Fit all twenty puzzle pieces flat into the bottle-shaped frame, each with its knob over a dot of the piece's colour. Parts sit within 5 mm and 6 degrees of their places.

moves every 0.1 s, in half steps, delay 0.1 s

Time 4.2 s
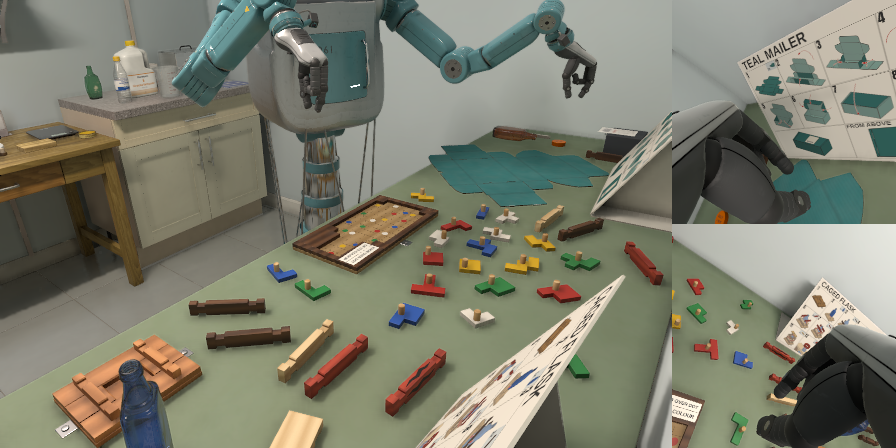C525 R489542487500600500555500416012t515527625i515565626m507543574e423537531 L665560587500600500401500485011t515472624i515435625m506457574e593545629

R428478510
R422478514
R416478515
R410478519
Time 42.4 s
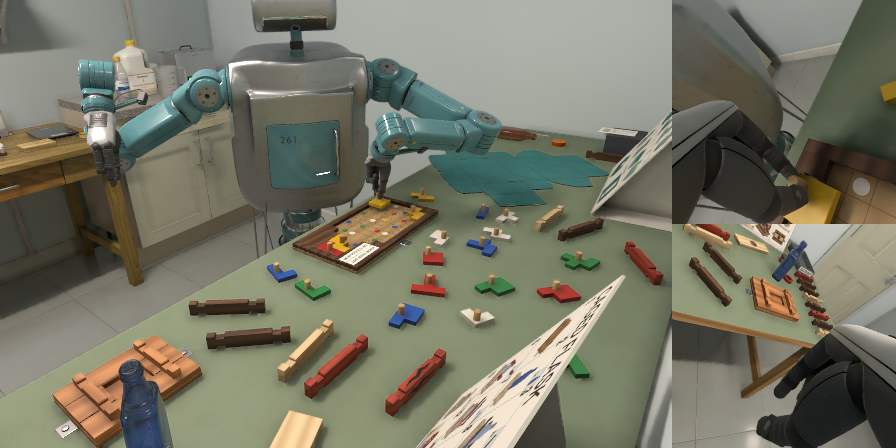C525 R382580492500600500522500402012t515528625i515565626m507543574e351586556 L527617555500600500536500407002t515467624i516444626m506456569e594579562

L497510501
L498512504
hold
L499504502
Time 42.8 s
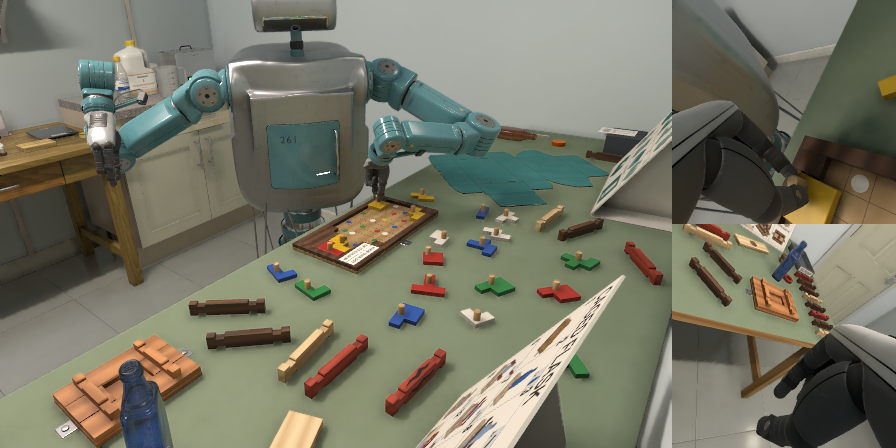C525 R382580492500600500521500402012t515528625i515565626m507543574e351586556 L527620555501600500535499406002t515467624i516444626m506456569e593581562

L500502500
hold
hold
Lt500497499i500503499
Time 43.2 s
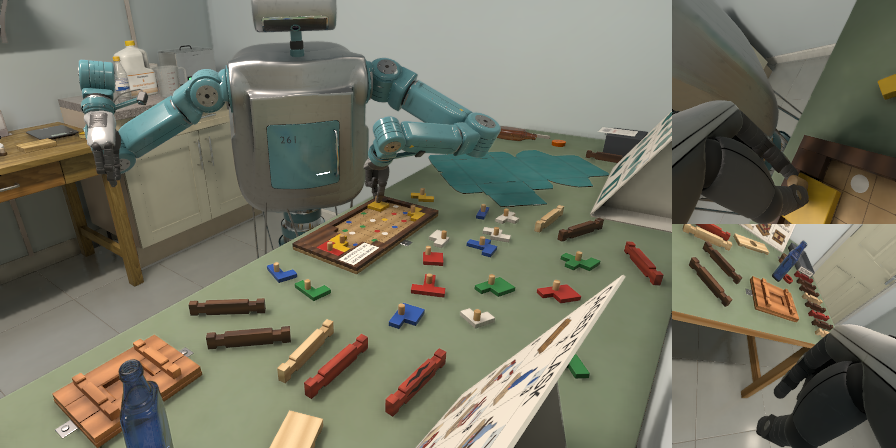C525 R382580492500600500521500402012t515528625i515565626m507543574e351586556 L527620555501600500535499406002t515467624i516444626m506456569e593581562

Lt500499500i500501500
Lt500501500i500499500
Lt500501500i500499500
Lt500502500i500498500
Lt500503500i500497500
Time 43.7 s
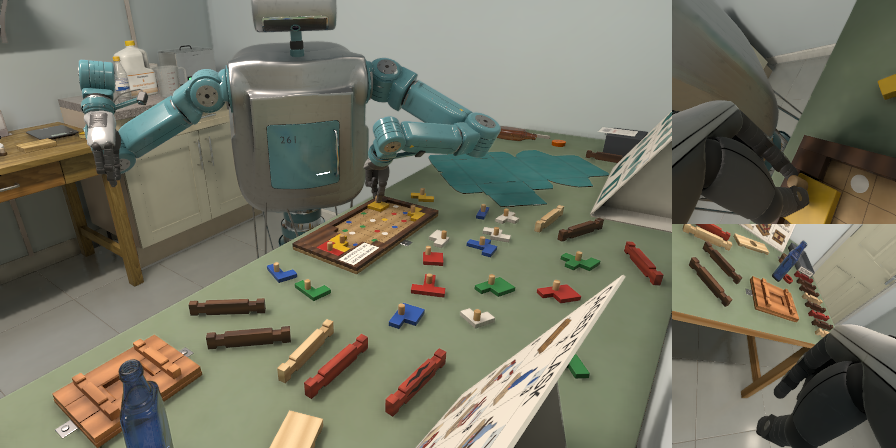C525 R382580492500600500521500402012t515528625i515565626m507543574e351586556 L527620555501600500535499406004t515468624i516442626m506456569e593581562

Lt500506500i499492500m500500501
Lt500504500m500500502
Lt500501500m500501503
Lm500501503
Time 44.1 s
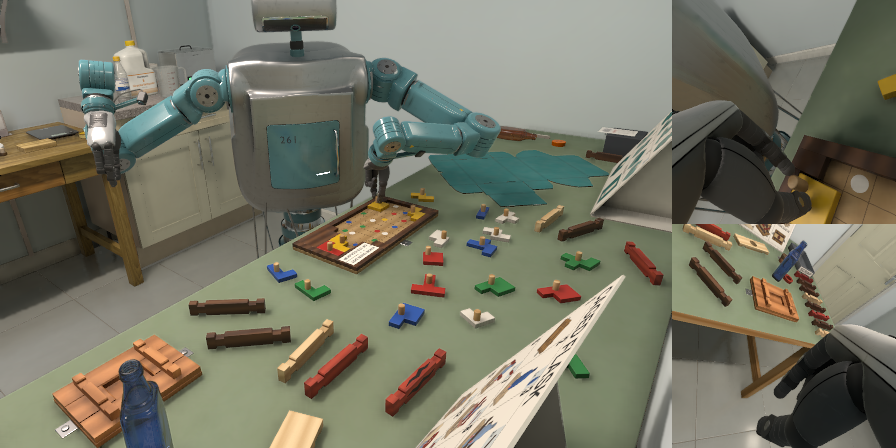C525 R382580492500600500521500402012t515528625i515565626m507543574e351586556 L527620555501600500535499406012t515473624i515435626m506457571e593581562

L500496500m500500502
L500476500m500500502
L507458499500494500500m500499502
L535462490500474500500
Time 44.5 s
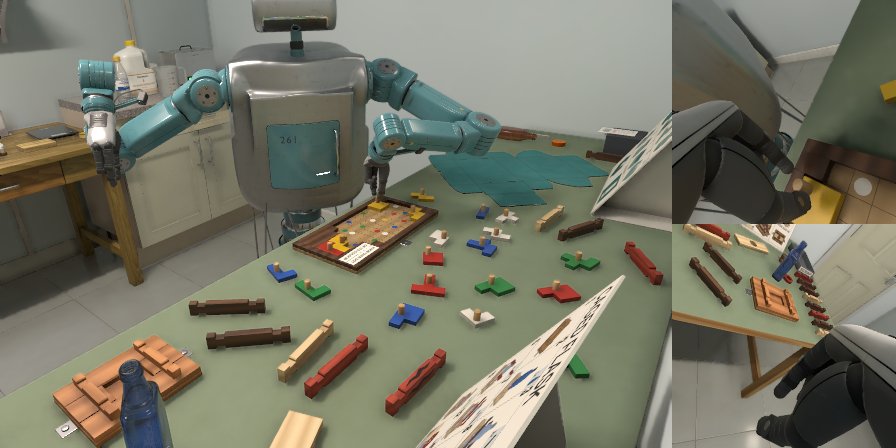C525 R382580492500600500521500402012t515528625i515565626m507543574e351586556 L527617555501600499535499406011t515472624i515434626m506457573e593580561

L567476482500450500500
L592488478500430500500
L604494473500420500500
L608498470500418500500
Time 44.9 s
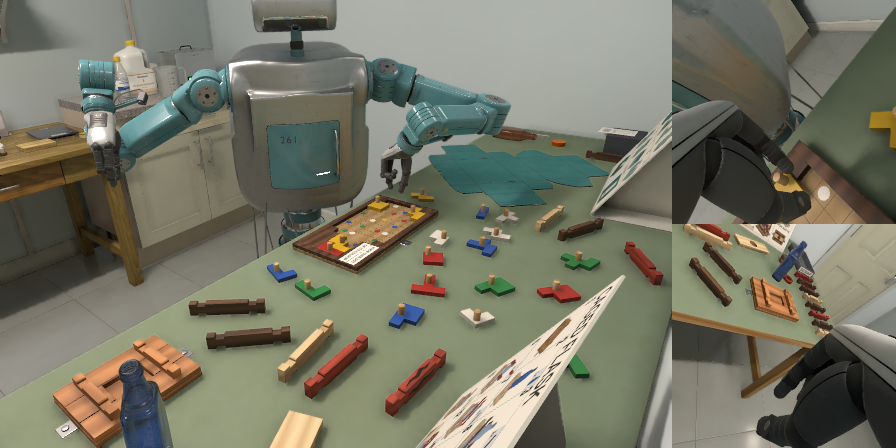C525 R382580492500600500522500402012t515528625i515565626m507543574e351586556 L542612551501600500569499427012t515472624i515434626m506456574e603571576

L609500471500418500500
L609500473500418500500
L609500473500418500500
L608500470498418499500
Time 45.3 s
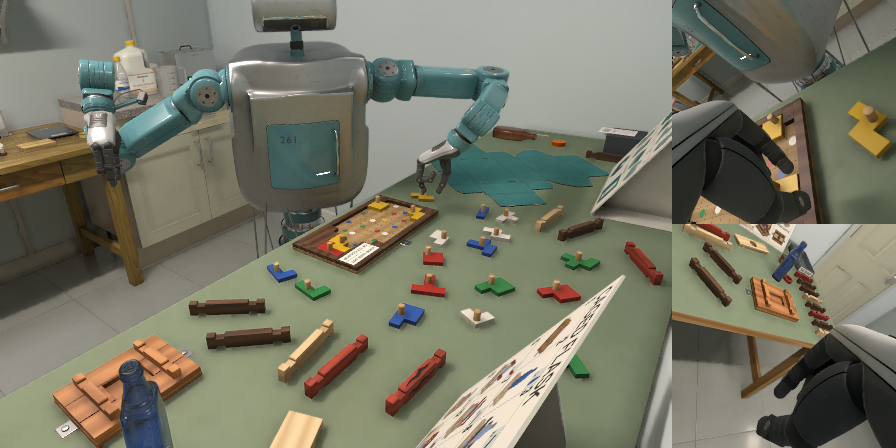C525 R382580492500600500522500402012t515528625i515565626m507543574e351586556 L565612545500600501598500480012t515472624i515434626m506456574e609555600

L608500470498416499500
L609502473498416499500
L609504473498418499500
L604508473500420500500e494488524
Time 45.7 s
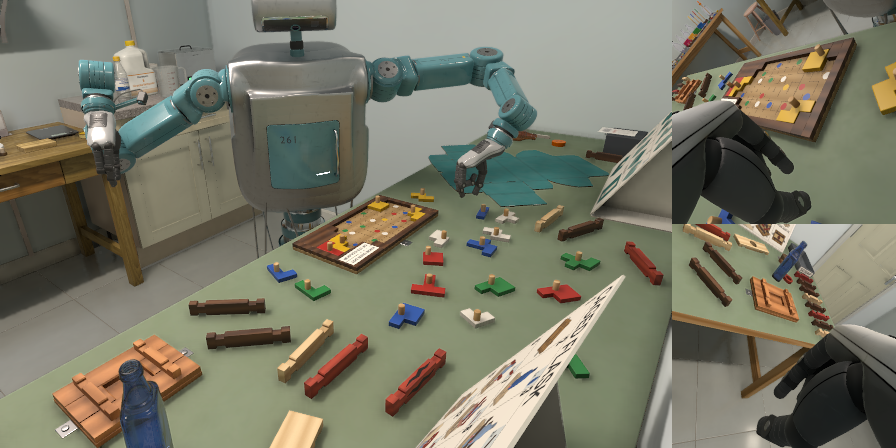C525 R382580492500600500522500402012t515528625i515565626m507543574e351586556 L588612539500600500591500541012t515472624i515434626m506456574e607544612

L597512474500426500500e496496516
L578518479498440499500
L553520486499458497500
L524512493499480497500
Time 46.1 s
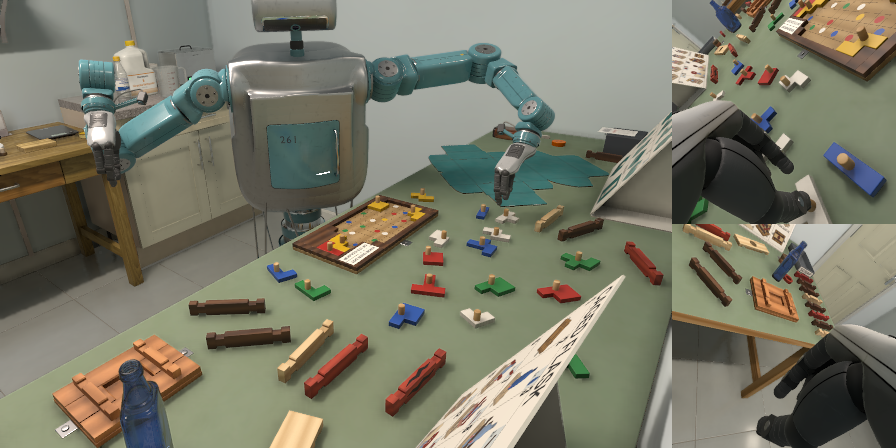C525 R382580492500600500522500402012t515528625i515565626m507543574e351586556 L607615534499600500561500579012t515472624i515434626m506456574e607542615

L506504497
L500502500500500500500
hold
hold
